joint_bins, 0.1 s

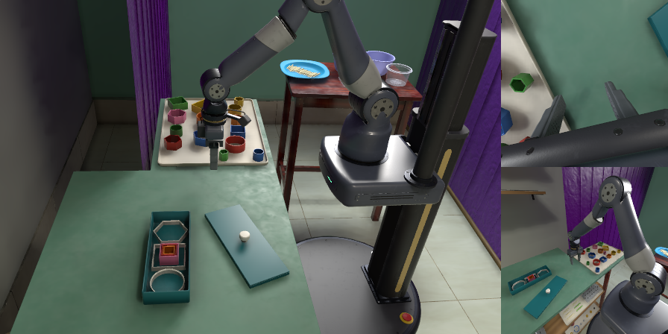R joints -4 40 90 0 50 7, 511 35 76, 0 0 -100, 5 100 0, 60. Torso joints 486. Base. Camera 581 1075 754, -14 -82 -56, -99 13 6

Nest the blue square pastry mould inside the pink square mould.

138 125 135 129 124 118 139 128 128 128 128
